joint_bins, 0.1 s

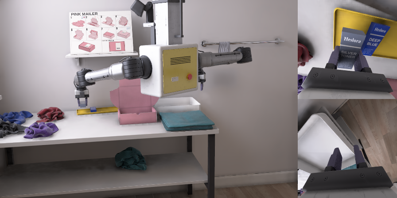R joints 82 114 -97 137 82 -79 83, 219 -489 144, 0 0 -100, -86 -51 0, 34. L joints 78 17 -88 45 83 -81 1, 697 189 70, 0 0 -100, -47 -88 0, 39. Torso joints 316. Base. Camera -1405 1328 591, 75 -63 -21, -64 -76 -3

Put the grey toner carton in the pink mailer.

128 128 128 128 128 128 129 93 129 140 129 152 127 124 138 100 128 128 128 128
